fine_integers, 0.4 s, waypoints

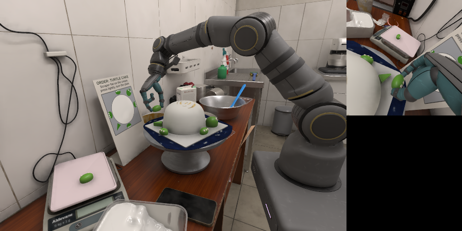R 508 -101 991, -31 12 -94, 74 66 -16, 17, tips 13 19 104, 13 59 106, 6 37 56. Base. Camera 324 469 1182, 20 -91 -35, -98 -20 -3
50799,-10117,99114,-11776,-25409,289,1661,1276,1883,10437,1303,5925,10556,550,3684,5599,0,0,0

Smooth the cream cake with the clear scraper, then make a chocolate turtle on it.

48110,-13764,95759,-8979,-27269,-1263,231,1347,2466,10353,1368,5331,10457,546,3679,5662,21,1,6
